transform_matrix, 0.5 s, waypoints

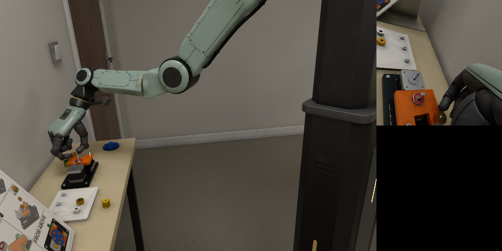R 595 357 892, 1 0 -100, -15 99 0, 12, tips 22 34 129, 23 78 130, 8 53 89, -13 48 79. Base. Camera -307 644 1313, 69 -62 -36, -68 -73 -6
matrix: -0.989 -0.150 0.006 0.595 -0.150 0.989 0.001 0.357 -0.006 0.000 -1.000 0.892; gripper: 0.012; thumb: 0.022 0.034 0.129; index: 0.023 0.078 0.130; middle: 0.008 0.053 0.089; ring: -0.013 0.048 0.079
base: 0.000 0.000 0.000

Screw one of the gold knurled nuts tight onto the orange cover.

matrix: -0.934 -0.357 0.002 0.594 -0.357 0.934 0.000 0.358 -0.002 -0.001 -1.000 0.893
base: 0.000 0.000 -0.001
